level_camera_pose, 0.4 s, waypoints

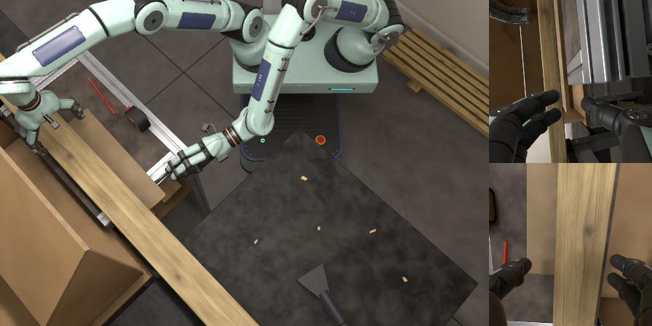R -535 1131 502, 0 100 0, -71 0 -71, 116, tips 0 -70 177, 15 68 178, -15 68 178. L -210 1225 406, -84 21 -50, 17 98 12, 30, tips 0 27 177, 15 -25 178, -15 -25 178. Camera 2164, -1 94 34, 100 1 0
R366783376500600500429500429116t500500500i500500500m500500500 L447806352416521450517598512030t500500500i500500500m500500500

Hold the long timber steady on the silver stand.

R366785376500600500429500429116t500499501 L448808351416521450517598513030
